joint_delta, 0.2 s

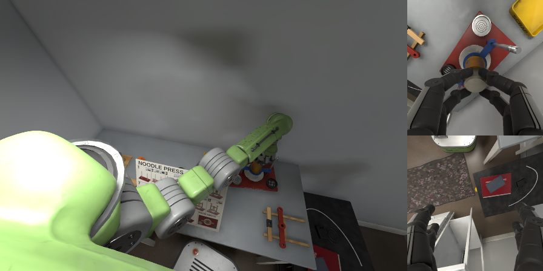R joints 71 -28 92 49 119 149 47, 206 -561 262, 0 0 -100, 100 1 0, 126, tips 18 -74 147, 18 74 147, -18 74 147, -18 -74 147. L joints -23 30 43 22 39 -116 -61, 601 -22 190, 0 -1 -100, 53 85 0, 7, tips 19 12 146, 18 -11 145, -18 -13 145, -18 15 145. Torso joints 829. Base. Head 28 50. Camera 101 34 872, 56 30 -77, 47 -88 0

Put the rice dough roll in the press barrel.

Rm500500500r500500500 L499501488502492514493493t499498499i500503499m500503499r500497499 B500500500 E499500
